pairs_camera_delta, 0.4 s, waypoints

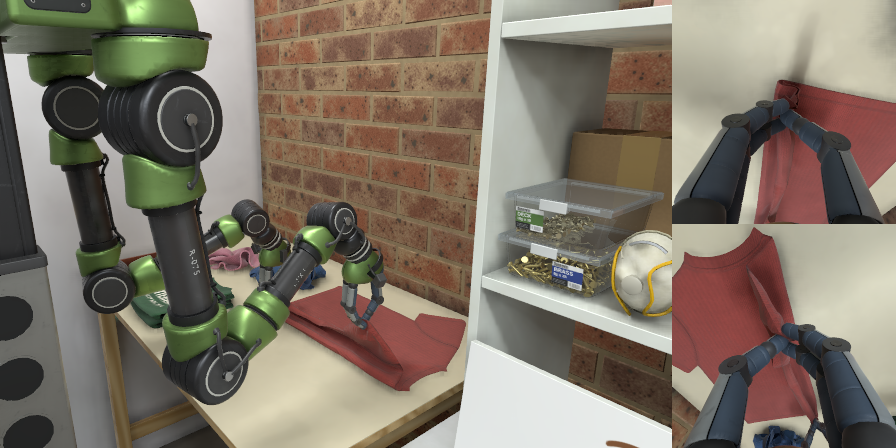R 56 199 1048, 1 96 27, -88 14 -46, 0, tips 0 -4 146, 12 6 147, -12 3 147. L -156 186 1312, 0 96 28, 71 -20 68, 0, tips 0 5 145, 12 -3 147, -12 -4 147. Base. Camera 587, 0 -96 -27

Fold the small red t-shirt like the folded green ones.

R: position x=-10 y=+0 z=-8 rotation rx=-0.2 ry=+0.0 rz=+0.2 thumb thumb_x=+0 thumb_y=+31 thumb_z=-22 index index_x=+0 index_y=-26 index_z=-15 middle middle_x=+0 middle_y=-26 middle_z=-16 | L: position x=-4 y=+0 z=-3 rotation rx=-0.4 ry=+0.1 rz=-0.5 thumb thumb_x=+0 thumb_y=-32 thumb_z=-22 index index_x=+0 index_y=+28 index_z=-16 middle middle_x=+0 middle_y=+26 middle_z=-15 | base forward=+0 left=+0 turn_left=+0.0
